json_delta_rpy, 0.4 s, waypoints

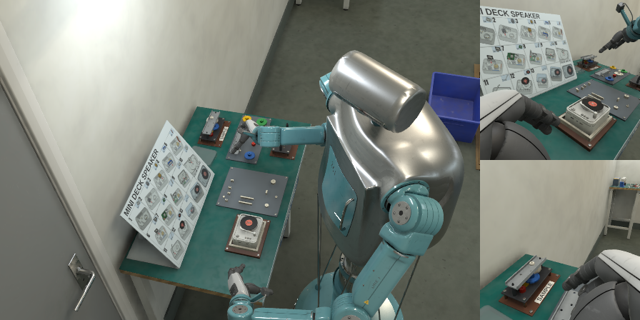R 311 -472 959, 59 -27 -76, -41 -91 0, 67, tips 15 -9 124, 15 103 125, 7 43 75. L 398 85 938, -64 -37 -67, -50 86 0, 96, tips 15 12 123, 21 -106 124, 4 -106 125. Base. Camera 556 856 2367, -12 -65 -75, -97 25 -6

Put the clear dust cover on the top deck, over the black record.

{"right": {"position": {"x": 43.9, "y": -68.6, "z": 0.4}, "rotation": {"roll": -3.2, "pitch": -6.3, "yaw": -9.6}, "grip": 0.71, "thumb": {"thumb_x": -0.1, "thumb_y": -0.7, "thumb_z": 0.2}, "index": {"index_x": 0.0, "index_y": 0.5, "index_z": 0.2}, "middle": {"middle_x": 0.0, "middle_y": 0.0, "middle_z": 0.1}}, "left": {"position": {"x": -0.1, "y": -0.1, "z": 0.0}}, "base": {"forward": -0.2, "left": 0.0, "turn_left": 0.0}}
